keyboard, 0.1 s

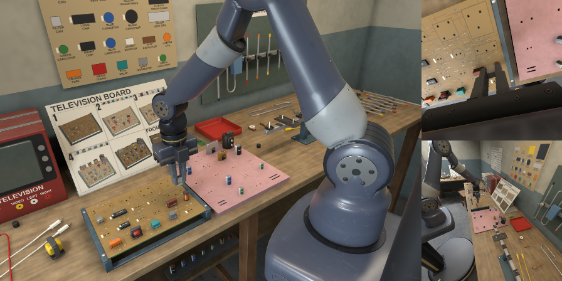R -108 474 672, 0 100 1, 83 -1 57, 15. Base. Camera 564, -2 47 88, 100 4 0

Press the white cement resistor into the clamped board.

> a16 f2 s15 x14
